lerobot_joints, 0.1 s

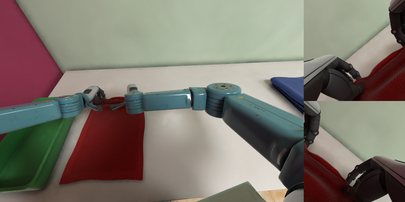R joints 76 17 -89 90 10 -79 96, 621 -43 827, 34 2 -94, 93 -19 33, 4, tips 20 37 123, 29 55 125, 4 58 125. L joints 93 33 -111 89 17 -38 94, 656 115 826, 30 -15 -94, -93 19 -33, 2, tips 20 -42 122, 27 -59 125, 4 -58 125. Torso joints 241. Base. Head -16 48. Camera 171 -22 1293, 64 -18 -74, -28 -96 0
{"right_j1.pos": 76.1, "right_j2.pos": 16.8, "right_j3.pos": -89.1, "right_j4.pos": 90.0, "right_j5.pos": 9.6, "right_j6.pos": -79.3, "right_j7.pos": 95.8, "right_grip.pos": 4, "right_thumb_x.pos": 20.3, "right_thumb_y.pos": 37.5, "right_thumb_z.pos": 123.4, "right_index_x.pos": 29.0, "right_index_y.pos": 55.0, "right_index_z.pos": 124.5, "right_middle_x.pos": 4.3, "right_middle_y.pos": 57.8, "right_middle_z.pos": 125.3, "left_j1.pos": 93.1, "left_j2.pos": 32.6, "left_j3.pos": -110.7, "left_j4.pos": 89.3, "left_j5.pos": 17.1, "left_j6.pos": -38.2, "left_j7.pos": 93.6, "left_grip.pos": 2, "left_thumb_x.pos": 19.9, "left_thumb_y.pos": -41.8, "left_thumb_z.pos": 122.5, "left_index_x.pos": 27.0, "left_index_y.pos": -59.3, "left_index_z.pos": 125.2, "left_middle_x.pos": 4.0, "left_middle_y.pos": -58.1, "left_middle_z.pos": 124.6, "t1.pos": 241.0, "forward.pos": 0.0, "left.pos": 0.0, "turn_left.pos": 0.0, "pan.pos": -16.1, "tilt.pos": 48.1}

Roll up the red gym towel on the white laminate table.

{"right_j1.pos": 75.4, "right_j2.pos": 16.6, "right_j3.pos": -92.2, "right_j4.pos": 91.0, "right_j5.pos": 2.8, "right_j6.pos": -80.6, "right_j7.pos": 99.9, "right_grip.pos": 0, "right_thumb_x.pos": 19.0, "right_thumb_y.pos": 67.5, "right_thumb_z.pos": 108.9, "right_index_x.pos": 19.4, "right_index_y.pos": 38.5, "right_index_z.pos": 116.1, "right_middle_x.pos": 4.2, "right_middle_y.pos": 46.6, "right_middle_z.pos": 119.5, "left_j1.pos": 88.6, "left_j2.pos": 34.3, "left_j3.pos": -107.7, "left_j4.pos": 91.3, "left_j5.pos": 4.7, "left_j6.pos": -40.3, "left_j7.pos": 99.5, "left_grip.pos": 0, "left_thumb_x.pos": 19.1, "left_thumb_y.pos": -68.8, "left_thumb_z.pos": 108.4, "left_index_x.pos": 20.2, "left_index_y.pos": -38.7, "left_index_z.pos": 116.0, "left_middle_x.pos": 4.4, "left_middle_y.pos": -49.3, "left_middle_z.pos": 120.4, "t1.pos": 242.0, "forward.pos": -0.1, "left.pos": -0.2, "turn_left.pos": 0.0, "pan.pos": -16.1, "tilt.pos": 48.1}
